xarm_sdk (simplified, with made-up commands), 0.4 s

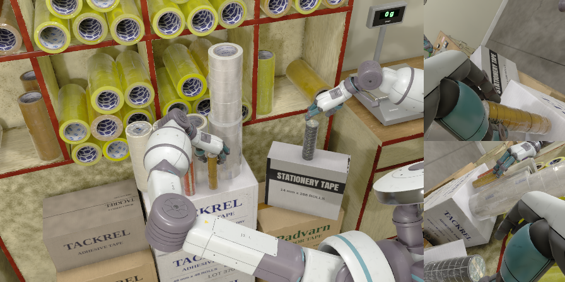R 765 -57 1112, 46 7 -88, -3 100 6, 45, tips 21 13 153, 22 102 154, 8 54 93. L 748 381 1028, 34 -14 -93, 35 94 -1, 34, tips 22 -30 154, 30 -85 155, 6 -84 155. Camera -419 690 2122, 74 -20 -64, -29 -96 -4
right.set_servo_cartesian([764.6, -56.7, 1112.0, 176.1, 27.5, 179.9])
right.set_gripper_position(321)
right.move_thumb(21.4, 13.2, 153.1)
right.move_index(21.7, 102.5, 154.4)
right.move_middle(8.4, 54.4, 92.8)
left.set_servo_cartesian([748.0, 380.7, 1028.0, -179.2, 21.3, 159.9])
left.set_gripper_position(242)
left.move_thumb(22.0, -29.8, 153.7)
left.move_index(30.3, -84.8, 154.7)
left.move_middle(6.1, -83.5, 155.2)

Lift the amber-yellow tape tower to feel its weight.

right.set_servo_cartesian([764.3, -56.9, 1112.3, 176.1, 27.5, 179.9])
right.move_thumb(21.4, 13.3, 153.1)
right.move_middle(8.5, 54.4, 92.3)
left.set_servo_cartesian([747.1, 380.5, 1073.2, -179.2, 21.3, 159.9])
left.set_gripper_position(137)
left.move_thumb(22.5, -40.7, 151.7)
left.move_index(30.0, -78.6, 153.4)
left.move_middle(6.4, -78.6, 153.8)
